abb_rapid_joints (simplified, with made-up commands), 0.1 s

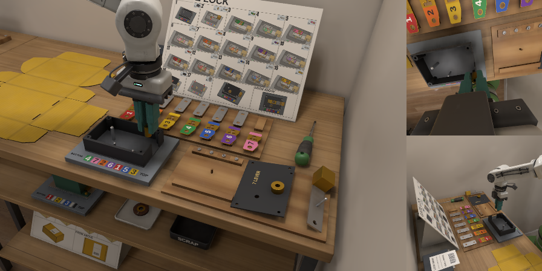R joints -62 81 123 115 -66 -65 -66, 645 33 956, 0 0 -100, 7 -100 0, 13. Torso joints 609. Base. Camera 155 -299 1368, 74 31 -60, 41 -91 4
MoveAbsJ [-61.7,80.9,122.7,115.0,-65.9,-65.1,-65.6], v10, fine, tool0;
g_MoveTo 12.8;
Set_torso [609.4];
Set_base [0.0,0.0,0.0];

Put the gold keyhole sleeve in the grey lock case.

MoveAbsJ [-69.8,83.2,124.8,115.0,-66.8,-62.2,-57.4], v400, fine, tool0;
g_MoveTo 0.0;
